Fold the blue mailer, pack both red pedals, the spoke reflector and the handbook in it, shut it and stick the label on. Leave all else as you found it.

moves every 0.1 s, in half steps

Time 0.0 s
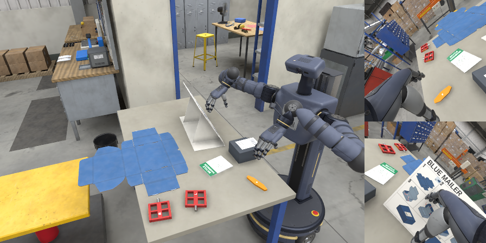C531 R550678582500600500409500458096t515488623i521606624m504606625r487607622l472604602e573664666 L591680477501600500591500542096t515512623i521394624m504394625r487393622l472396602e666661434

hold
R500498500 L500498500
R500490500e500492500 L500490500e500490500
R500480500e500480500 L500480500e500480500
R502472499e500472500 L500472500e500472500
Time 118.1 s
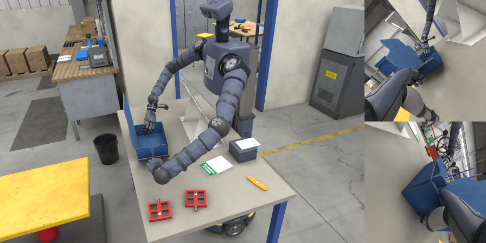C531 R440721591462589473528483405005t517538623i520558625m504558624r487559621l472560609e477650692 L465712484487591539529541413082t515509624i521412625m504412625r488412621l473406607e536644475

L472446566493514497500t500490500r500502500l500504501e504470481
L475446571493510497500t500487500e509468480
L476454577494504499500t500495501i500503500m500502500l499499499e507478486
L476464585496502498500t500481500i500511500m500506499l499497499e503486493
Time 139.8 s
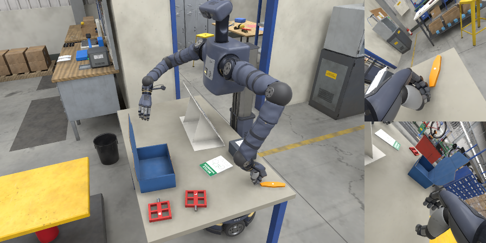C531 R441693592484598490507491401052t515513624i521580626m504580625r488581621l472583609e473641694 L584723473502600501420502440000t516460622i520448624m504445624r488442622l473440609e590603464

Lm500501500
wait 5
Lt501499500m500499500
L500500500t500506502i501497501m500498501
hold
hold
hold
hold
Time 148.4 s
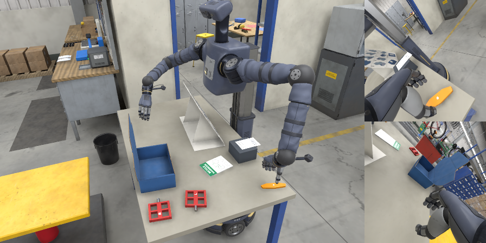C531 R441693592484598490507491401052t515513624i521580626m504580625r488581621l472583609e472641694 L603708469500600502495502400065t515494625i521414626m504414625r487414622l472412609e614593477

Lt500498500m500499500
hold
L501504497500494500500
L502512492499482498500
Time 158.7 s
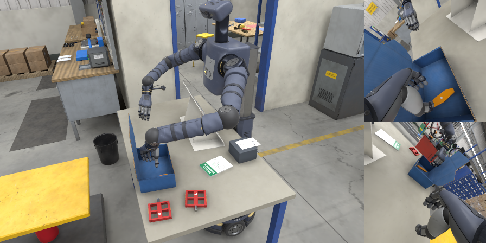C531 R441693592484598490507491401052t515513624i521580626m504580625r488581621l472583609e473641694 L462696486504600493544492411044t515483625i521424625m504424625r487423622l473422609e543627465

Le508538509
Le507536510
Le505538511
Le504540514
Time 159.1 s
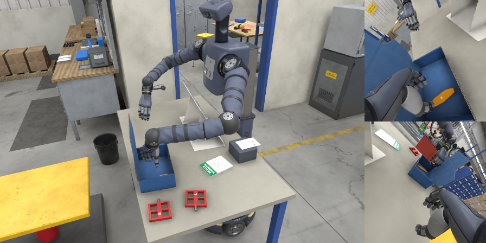C531 R441693592484598490507491401052t515513624i521580626m504580625r488581621l472583609e473641694 L461696486504600493544492411044t515483625i521424625m504424625r487423622l473422609e545635467

Le505540516
Le502540518
Le501542521
L500500500e498544523
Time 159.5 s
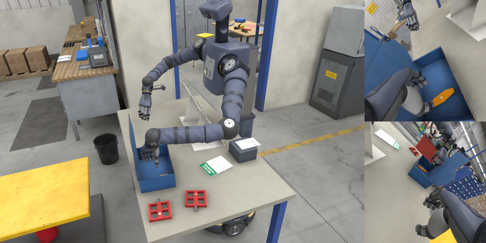C531 R441693592484598490507491401052t515513624i521580626m504580625r488581621l472583609e473641694 L461696486504600493544492411044t515483625i521424625m504424625r487423622l473422609e545644471

Le498544525
Le494542528
Le492542532
hold
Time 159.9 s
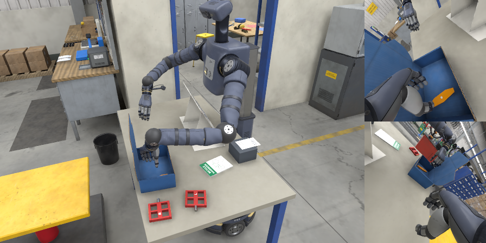C531 R441693592484598490507491401052t515513624i521580626m504580625r488581621l472583609e473641694 L461696486504600493544492411044t515483625i521424625m504424625r487423622l473422609e544653477

Le497512509
hold
hold
hold
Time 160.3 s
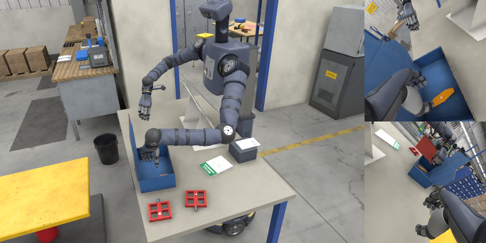C531 R441693592484598490507491401052t515513624i521580626m504580625r488581621l472583609e473641694 L461696486504600493544492411044t515483625i521424625m504424625r487423622l473422609e544654478

L524496482499486503500t500506500i500494500m500494500r500494500l500496500
L546494465499470503500t500515500i500485500m500485500r500485500l500488500
L558492457502464503500t500522500i500478500m500478500r500480500l500482497
L558492457502464503500t501525498i500477499m500475499r500475499l499478492
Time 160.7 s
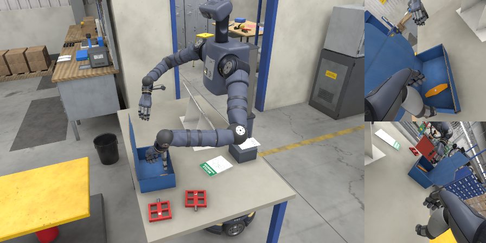C531 R441693592484598490507491401052t515513624i521580626m504580625r488581621l472583609e472641694 L471695479503600494562493422080t515501625i521405626m504405626r487406622l473407607e556654475

L556496458502464503500t501523494i500477494m500478496r500477495l500481491
L556500461502464503500t500516494i500486494m500484495r500484495
L556504461502464503500i500493496r500492496l500493495
L556508458502466503500i500496497
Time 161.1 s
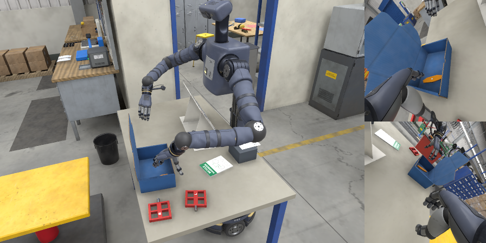C531 R441693592484598490507491401052t515513624i521580626m504580625r488581621l472583609e473641694 L481695471502600496579496439096t515520619i521390623m504386621r487386618l473392600e574649472

L556514458502466503500i500496497
L555520459502464503500i500496497l499496497
L555528459501464502500i500496497
L556532461501466502500i500496497
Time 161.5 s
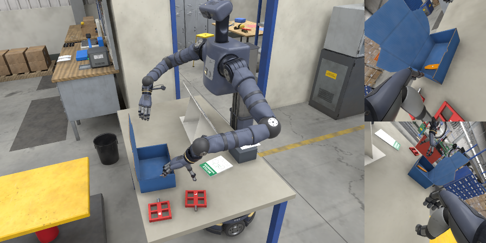C531 R441693592484598490507491401052t515513624i521580626m504580625r488581621l472583609e473641694 L495700461500600498593499464096t515521619i521390623m504385621r487385617l472389598e589646474

L556536461502466503500i500496497
L556538458502464503500i500496497
L556540458501464502500i500496497
L554538462501468502500i501496497
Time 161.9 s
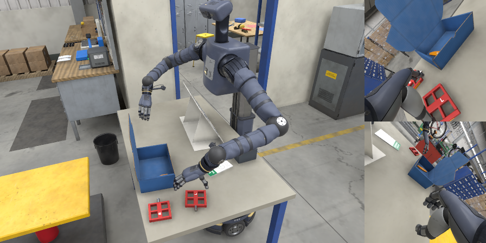C531 R441693592484598490507491401052t515513624i521580626m504580625r488581621l472583609e473641694 L507708453498600500599502490096t515521619i520390622m504385621r487385617l472389598e600649481

L535524477500480500500i501496497
Li501496497l500499499
Li500496497
L498500501500500500500i500496497
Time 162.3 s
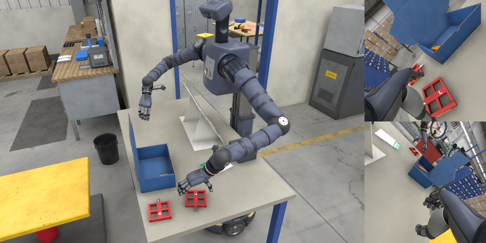C531 R441693592484598490507491401052t515513624i521580626m504580625r488581621l472583609e473641694 L509710451498600499600502496096t515521619i521390622m504385621r487385617l473390598e604651484

L498504501i500496497
L497522502i500496497
L495542503502502499500i500496497
L497548502i500496497
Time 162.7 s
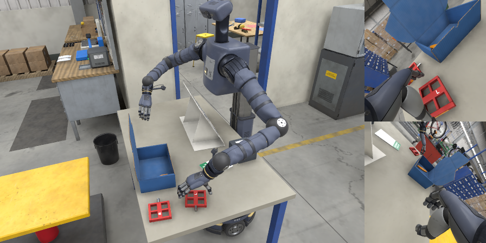C531 R441693592484598490507491401052t515513624i521580626m504580625r488581621l472583609e473641694 L509716451498600500600502496096t515521619i521390622m504385621r487385617l473390598e602652484

L498542501i500496497
L500532500i500496497
L500524500
L501514502i501496497
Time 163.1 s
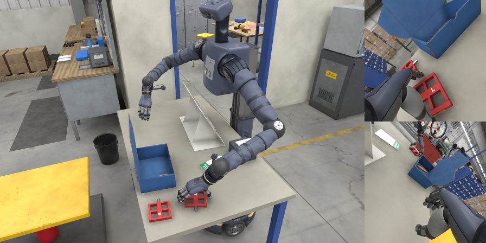C531 R441693592484598490507491401052t515513624i521580626m504580625r488581621l472583609e472641694 L509723451498600500600502496096t515521619i520390622m504385621r487385617l473390598e600656485

Li501496497
Li501496497
Li500496497
Li500496497
Li500496497
L502498499500498500500t500489505i500512503m500509505r500508505l500511507
Lt500486506i500516503m500512505r500511505l500514508
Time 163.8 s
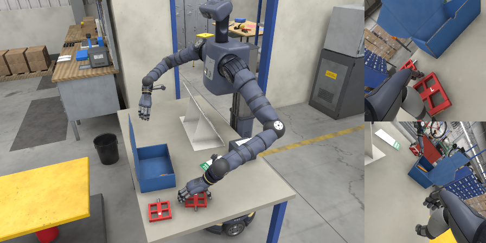C531 R441693592484598490507491401052t515513624i521580626m504580625r488581621l472583609e473641694 L509723451498600500600502496096t515519620i521393624m504387622r487387618l473392600e600656486

L502498499t500487505m500512504r500512504l500512507
L502500499t500494502i500496499m500512501r500511501l500508504
Lt500501500m500512500r500512500l500503502
Lt500499500i500497500m500505500r500506500l500501500
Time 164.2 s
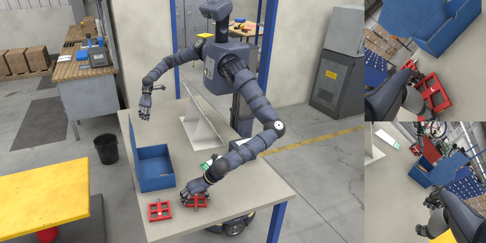C531 R441693592484598490507491401052t515513624i521580626m504580625r488581621l472583609e472641694 L509723451498600500600502496096t515512623i521397625m504402626r487402622l473406607e600656486

Lt500486503i500510501m500499500r500501500
Lt500471505i500516502m501499500r500501500l499497499
Lt500465504i500518501m501504500r501503500
Lt500468504m501507501r501505501
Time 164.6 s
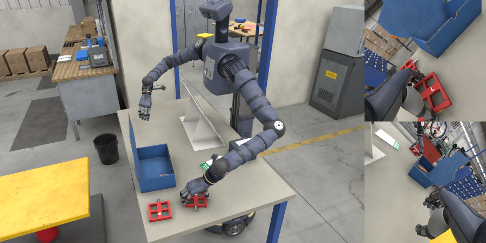C531 R441693592484598490507491401052t515513624i521580626m504580625r488581621l472583609e472641694 L509723451499600500600501496092t515508624i521401625m504401625r487401621l473405607e600656486

Lt500468503i499519501m500510500l500501500
Lr500506501
hold
hold
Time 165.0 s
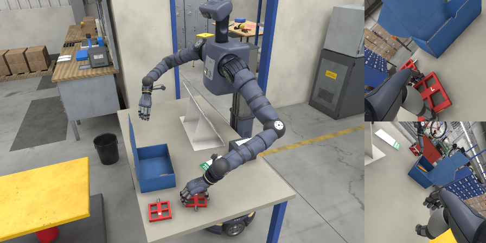C531 R441693592484598490507491401052t515513624i521580626m504580625r488581621l472583609e472641694 L509723451499600500600501496092t515509624i521402625m504402625r487401621l473407607e600656486

L499466503
L497430507498498501500
L490414521498494501500
L482418543500492500500
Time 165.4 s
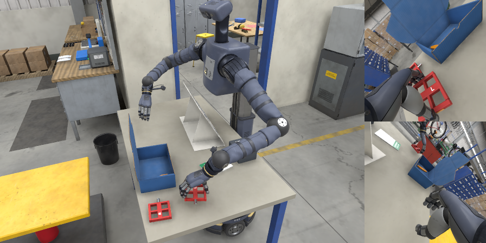C531 R441693592484598490507491401052t515513624i521580626m504580625r488581621l472583609e472641694 L508711453498600499600502498092t516508624i521402625m504401625r487401622l473407607e604651484

L475422557500490500500
L468430564501488502500t498468503
L460444567503488501500
L450458566502490499500
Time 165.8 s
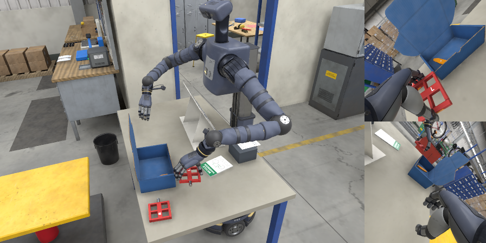C531 R441693592484598490507491401052t515513624i521580626m504580625r488581621l472583609e472641694 L502697466498600500600502507092t515508624i521402625m504401625r487401621l473407607e604649483

L438474567500492500500e452520486
L431486569501494502500e439532490
L426494570501494502500e427538495
L424498571500494500500e418544503
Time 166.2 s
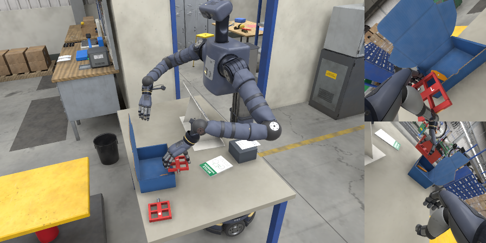C531 R441693592484598490507491401052t515513624i521580626m504580625r488581621l472583609e472641694 L487693480499600499599502512092t515509624i521402625m504401625r487401621l473407607e592655481

L424500571500494500500
L423502569501494502500
L423502569501494502500
L423500569501494502500
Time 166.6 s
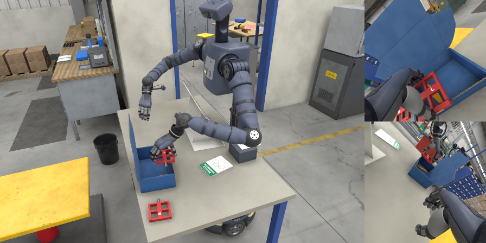C531 R441693592484598490507491401052t515513624i521580626m504580625r488581621l472583609e473641694 L471694495499600500599501517092t515509624i521402625m504401625r487401621l473407607e572666485

L424500571500496500500t499469503
L428500566500496500500
L455498541
hold
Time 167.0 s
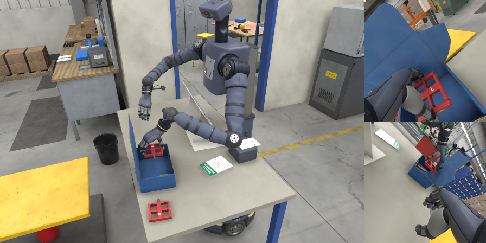C531 R440693592484598490507491401052t515513624i521580626m504580625r488581621l472583609e473641694 L457694508499600499598501520092t515509624i521402625m504402625r487401621l473406607e555672493

L503498501
hold
hold
hold
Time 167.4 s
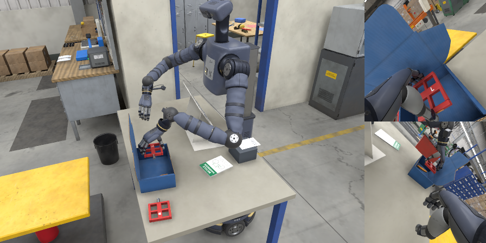C531 R441693592483598490507491401052t515513624i521580626m504580625r488581621l472583609e473641694 L457694508499600500598502520092t515509624i521402625m504402625r487401621l473407607e555672493

L500528500
L500558500
L503572501
L502570499
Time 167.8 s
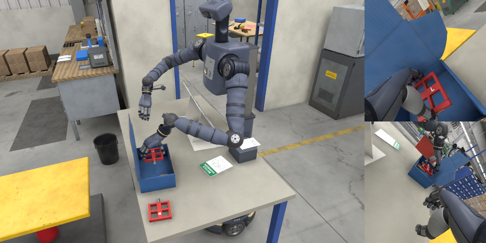C531 R441693592484598490507491401052t515513624i521580626m504580625r488581621l472583609e473641694 L457702508499600500598501520092t515509624i521402625m504402625r487401621l473406607e558674495

L501570502
L499566503
L501550502t499470503i500519501r501506501
L502532499
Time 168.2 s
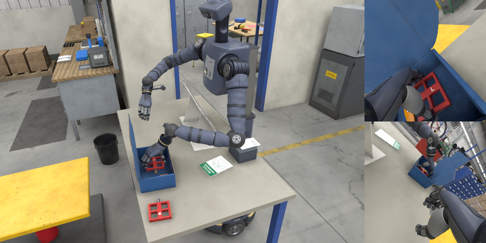C531 R441693592484598490507491401052t515513624i521580626m504580625r488581621l472583609e473641694 L457717509499600500598501520092t515509624i521402625m504402625r487401622l473406607e561677499

L502522499
L500518500
L500510500
hold
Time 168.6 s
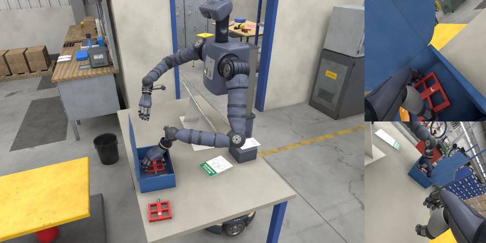C531 R441693592484598490507491401052t515513624i521580626m504580625r488581621l472583609e473641694 L457722508499600500598502520092t515509624i521403625m504402625r488402622l473406607e561677500

hold
L500500500
Lt499478503i500514501m500506500r500504501
Lt500493502i500505501m500502500r500501500
Lt500501500i500499500m500499500r500499500l500499500
Lt500501500i500498500m500498500r500498500
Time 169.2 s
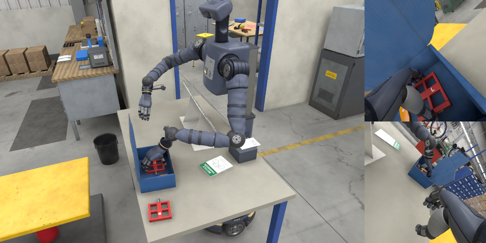C531 R441693592484598490507491401052t515513624i521580626m504580625r488581621l472583609e473641694 L457722508499600499598501520095t514512623i521402625m504401625r487401622l473406607e561677500

Lt500501500i500497500m500496500r500496500l500498499
Lt500502499i500496500m500496500r500495500l500496498
Lt501506497i500491498m500492499r500492499l500489495
Ll499488493
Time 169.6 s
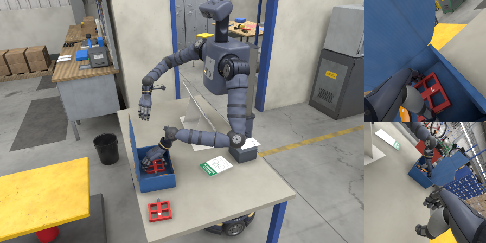C531 R441693592484598490507491401052t515513624i521580626m504580625r488581621l472583609e473641694 L457722508499600500598502520096t515515622i521396624m504396625r487395622l472400605e561677500

Lt500501500r500496499l500493496
Lt500497501i500499499l499496497
hold
Lt500499500
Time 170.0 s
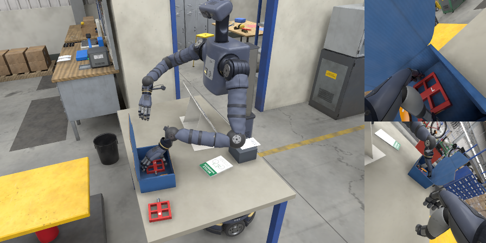C531 R441693592484598490507491401052t515513624i521580626m504580625r488581621l472583609e473641694 L457722508498600500598502520096t515514622i521392623m504392624r487391621l472395602e561677500

hold
hold
L500498500
L500490500
L500478500
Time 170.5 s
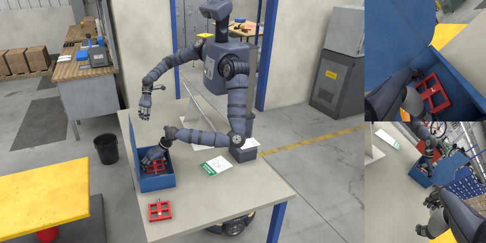C531 R441693592484598490507491401052t515513624i521580626m504580625r488581621l472583609e473641694 L457721508499600500598501520096t515515622i521391622m504392624r487391621l472395602e561677500

L500460500
L500444500
L500434500
L500428500
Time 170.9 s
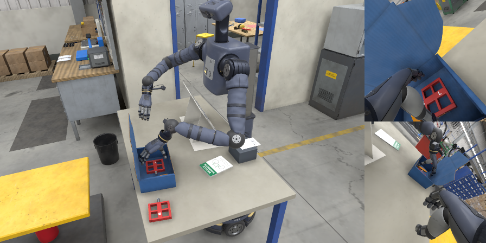C531 R441693592484598490507491401052t515513624i521580626m504580625r488581621l472583609e473641694 L457708508498600499598502520096t515515622i521391622m504392624r487391621l472395602e560676497

L500424500
L501430502
L500456500
hold
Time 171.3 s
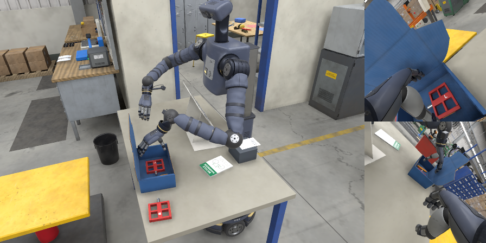C531 R441693592484598490507491401052t515513624i521580626m504580625r488581621l472583609e473641694 L457696508498600499598502520096t515515622i521391622m504392624r487391621l472395602e556673494

L500500500
hold
L504500495t500505497i500496498m500495497r500495497l499494496
L525496462500502500500i500495497m500494496r500494496
L548492428500504500500t500505497m500495497r500495497l500494496
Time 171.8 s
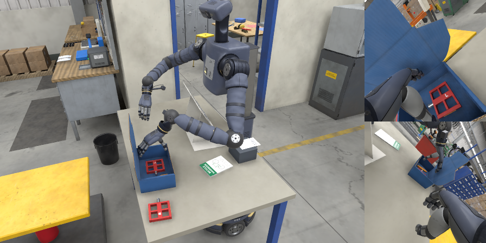C531 R440693592484598490507491401052t515513624i521580626m504580625r488581621l472583609e473641694 L459696505499600499598501519096t515518620i521388621m504388622r487387618l472391599e559672492

L560490408
L558492405501502502500
L549498406500502500500
L539504406
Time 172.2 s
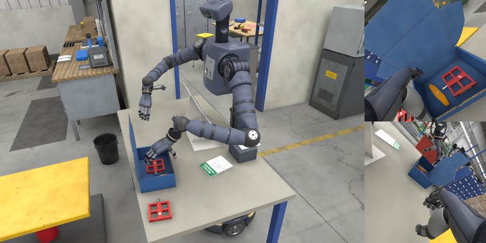C531 R441693592484598490507491401052t515513624i521580626m504580625r488581621l472583609e473641694 L471695485498600500598502517096t515520618i521386619m504386621r487385617l472388597e574663482

L526510404500502500500
L515518402500502500500
L502528401
L492534400
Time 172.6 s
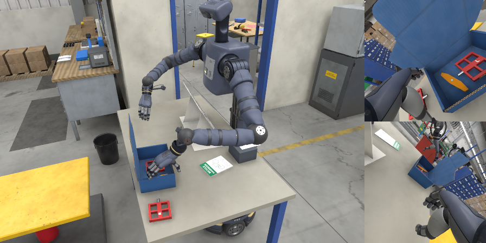C531 R441693592484598490507491401052t515513624i521580626m504580625r488581621l472583609e473641694 L474699464498600500599502516096t515520618i521386619m504386621r487385617l472388597e578656478

L485538400500502500500
L479540399
L478540400
L480538408498500501500
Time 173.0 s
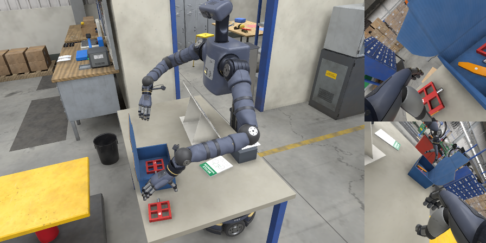C531 R441693592484598490507491401052t515513624i521580626m504580625r488581621l472583609e473641694 L470707443498600501599501515096t515520618i521386619m504386621r487385617l472388597e567656476

L489526443
hold
L500500500
hold
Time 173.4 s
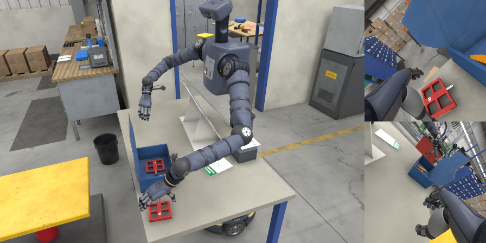C531 R441693592484598490507491401052t515513624i521580626m504580625r488581621l472583609e473641694 L469711435498600500599502515096t515520618i521386619m504386621r487385617l472388597e562656476

L500502500
L501522502497502499500
L501542502
L501546502499500498500
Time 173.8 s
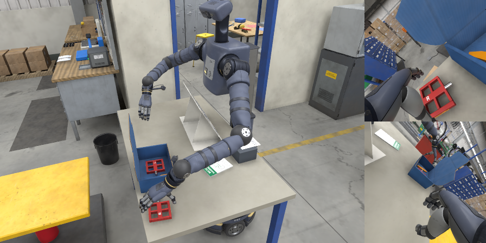C531 R441693592484598490507491401052t515513624i521580626m504580625r488581621l472583609e473641694 L469715435498600499599502514096t515520618i521386619m504386621r487385617l472388597e561657477

L498538501
L500532500
L501526502
L500514500
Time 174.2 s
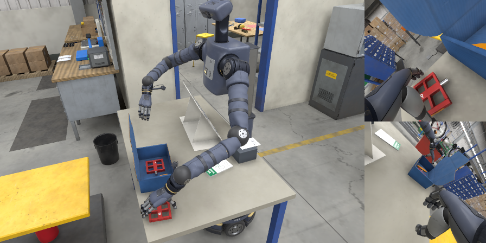C531 R441693592484598490507491401052t515513624i521580626m504580625r488581621l472583609e473641694 L469722435499600499599501514096t515520618i521386619m504386621r487385617l472388597e559660479

hold
hold
hold
Lt500492505i500507505m500508505r500509505l500512508
L501500502501498502500t500488506i500511506m500512505r500512505l500515509
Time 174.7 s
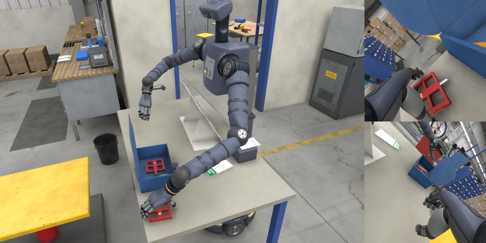C531 R441693592484598490507491401052t515513624i521580626m504580625r488581621l472583609e473641694 L469723435499600499599501514096t515519619i521387620m504387622r487387618l472391599e558660480

Lt500488505i500512505m500512503r500512503
L498500501t500488502i500512502m500512500r500511501l500508504
Lt500491501m500512500r500512500l500502501
Lt500498500i500503501m500500501r500505500l500499500
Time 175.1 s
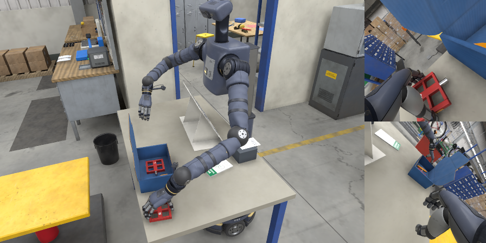C531 R441693592484598490507491401052t515513624i521580626m504580625r488581621l472583609e473641694 L469723436498600499599502515093t515509623i521401625m504401625r487402621l472404607e559660480

Lt500486503i499506502m500501501r500502500
Lt500472504i499511503m500503500r500503500
L502498499t500470504i499514503m500507500
L502496499t499468503i500518502m500512500r501505501l500502501
